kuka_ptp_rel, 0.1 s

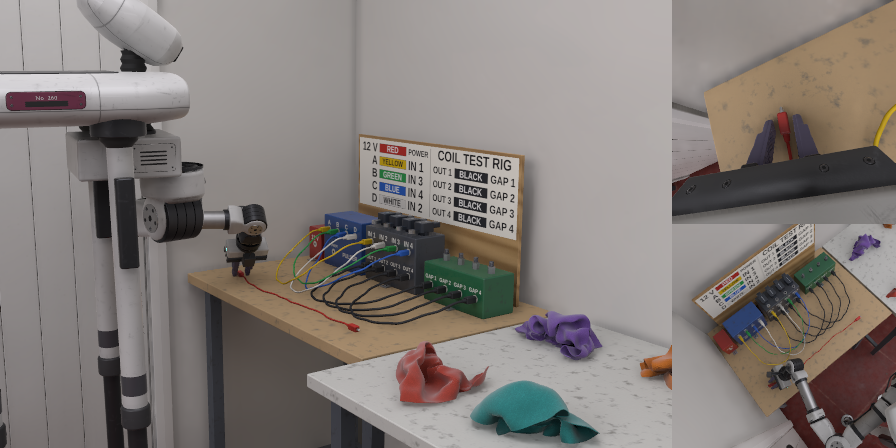R joints -108 80 97 113 142 90 -94, 532 489 17, 3 64 -77, 100 -5 0, 26. Torso joints 619. Base. Camera -157 -1826 617, 38 90 -19, 92 -39 0

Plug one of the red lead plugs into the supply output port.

GRIP(0.0)
